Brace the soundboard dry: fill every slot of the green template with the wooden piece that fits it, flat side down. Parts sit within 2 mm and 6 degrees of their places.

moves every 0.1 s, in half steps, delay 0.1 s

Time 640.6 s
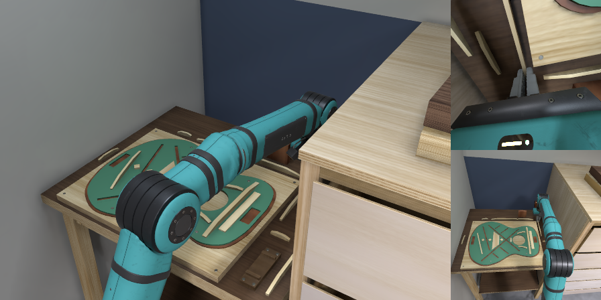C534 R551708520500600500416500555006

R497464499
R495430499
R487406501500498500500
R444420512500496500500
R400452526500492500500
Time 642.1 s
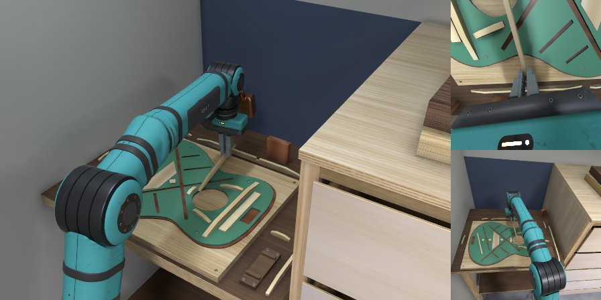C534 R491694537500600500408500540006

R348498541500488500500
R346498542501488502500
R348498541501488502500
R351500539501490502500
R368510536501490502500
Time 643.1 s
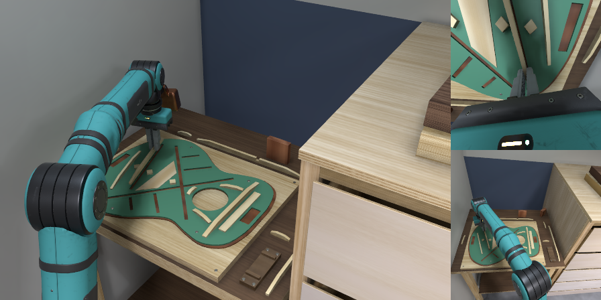C534 R441699551500600500404500528006

hold
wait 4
R503498498
hold
R503498498
hold
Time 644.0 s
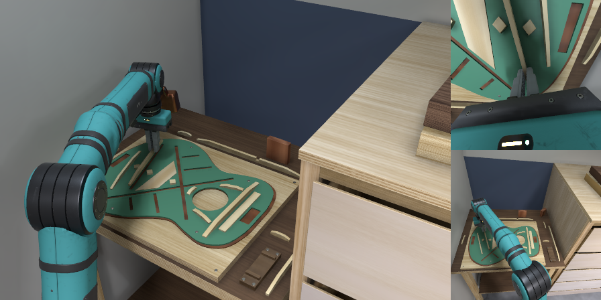C534 R440700551500600500404500528006

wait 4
R501502497499500498500
R501508497
R501514497
R501514497
R501512497
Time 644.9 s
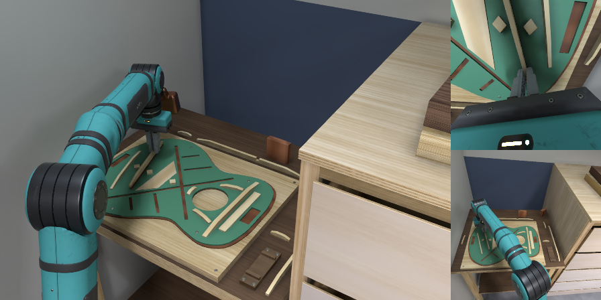C534 R441701551501600500404501528006

R501508497
R501504497
hold
hold
hold
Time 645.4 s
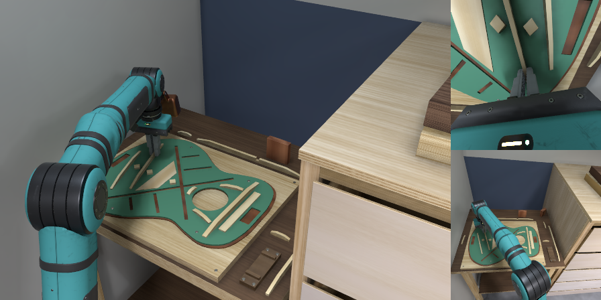C534 R441703551501600500404501528006

R501498497500500500510
R501498497500500500508
hold
hold
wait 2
R499482498
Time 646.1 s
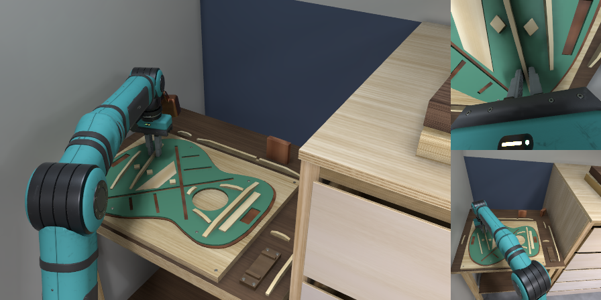C534 R441703551501600499404501528014

R504466500500502500500
R523446500500514500500
R548438502500530500500
R571444502502550499500
R585458503502566499508
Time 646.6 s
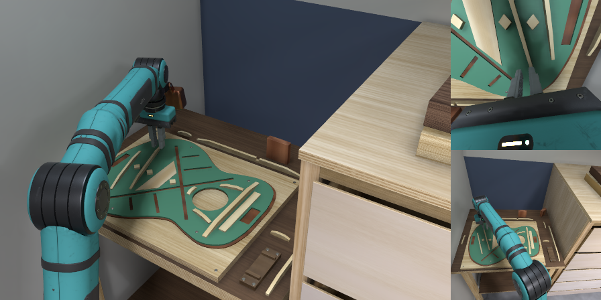C534 R447694552500600500409501541014

R593472504500576500500
R594480505500578500500
R595488504500578500500
R594490503502578499500
R594494503502578499500
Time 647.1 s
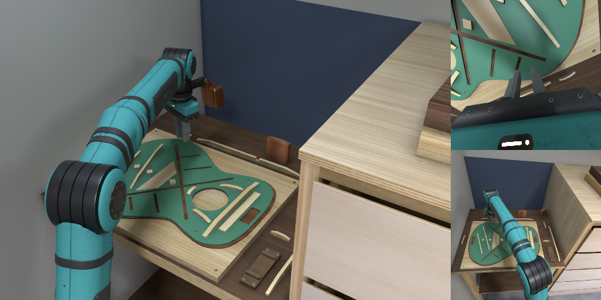C534 R466690553500600500445500584022

R594494505499578498500
R594498505499578498500
R594500505500578500500
R593502504500578500500
R593506504500578500500
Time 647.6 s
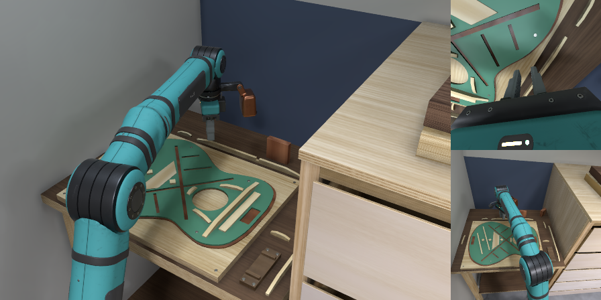C534 R484690554500600500494500600022

R594514505500576500500
R591520505501574497500
R583528503499566498500
R568536502500554500500
R547536500500534500500
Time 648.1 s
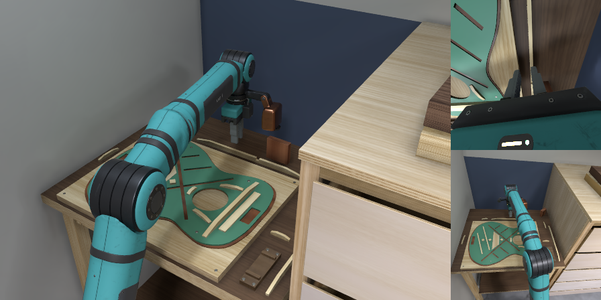C534 R505695555500600500549500587022

R525532499
R509520499
R502508499
hold
hold
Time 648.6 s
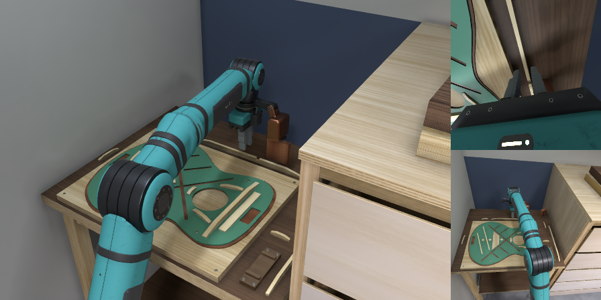C534 R508700555500600500555500583022

hold
hold
hold
R495496499
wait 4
R499512498
R499526498
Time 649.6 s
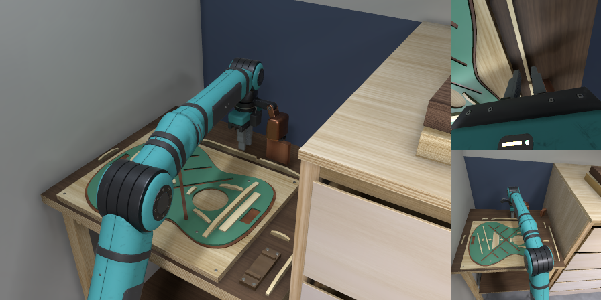C534 R508700555500600500555500583022

R499536498
R497534499
R497526499
R497520499
R499510498
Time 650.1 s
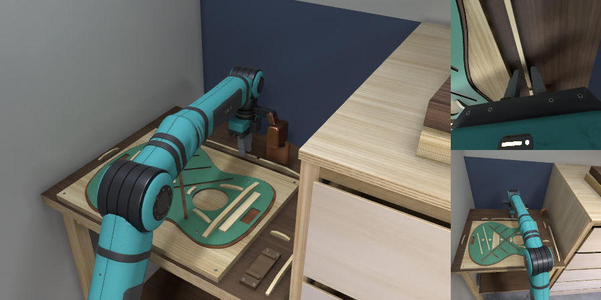C534 R508706555500600500555500583022

hold
hold
hold
R497496499500502500478
hold
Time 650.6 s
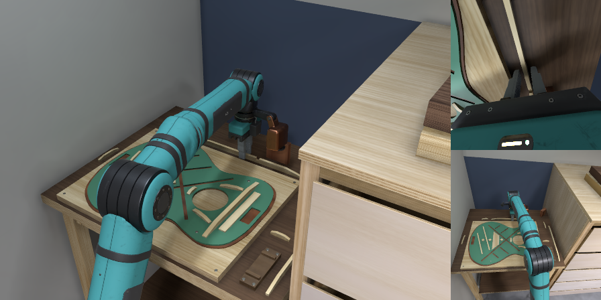C534 R508708555500600500555500583022

hold
R499498498
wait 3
R495482496
R490466492502498499500
R469444474502488499500
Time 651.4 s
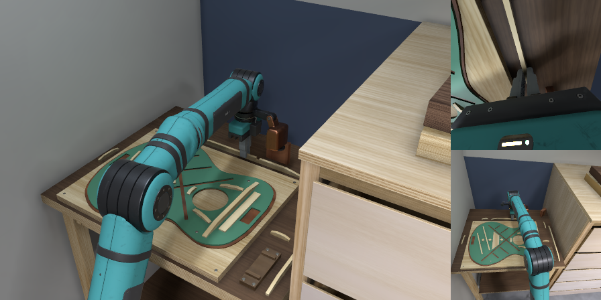C534 R508708555500600500556500583007

R442430453500478500500
R415432430500466500500
R394444414500456500500
R382464405500450500500
R376480399500446500500
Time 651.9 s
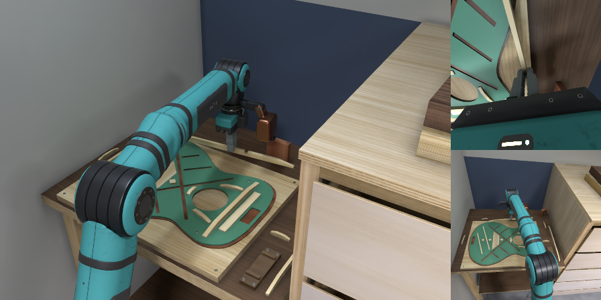C534 R496696545500600500541500591007

R377490396500446500500
R377496396500446500500
R377498396498446501500
R380500401498448501500
R392508410498452501500
